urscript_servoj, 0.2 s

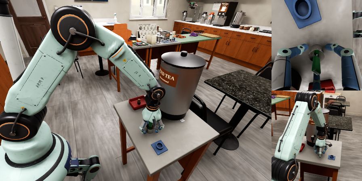R joints 8 23 105 2 40 -143, 458 -64 820, 1 0 -100, -70 71 -1, 56, tips 0 -36 146, 31 18 147, -31 18 147. Torso joints 174. Camera 211 -436 1365, 32 76 -57, 93 -37 3
servoj([0.1328, 0.4086, 1.8306, 0.0378, 0.6996, -2.5041])
rq_move(155)
set_thumb([0.000, -0.036, 0.146])
set_index([0.031, 0.018, 0.147])
set_middle([-0.031, 0.018, 0.147])
set_torso([0.174])

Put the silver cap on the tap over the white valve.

servoj([0.1331, 0.4085, 1.8303, 0.0392, 0.6997, -2.5056])
rq_move(171)
set_thumb([0.000, -0.032, 0.146])
set_index([0.027, 0.015, 0.147])
set_middle([-0.027, 0.016, 0.147])
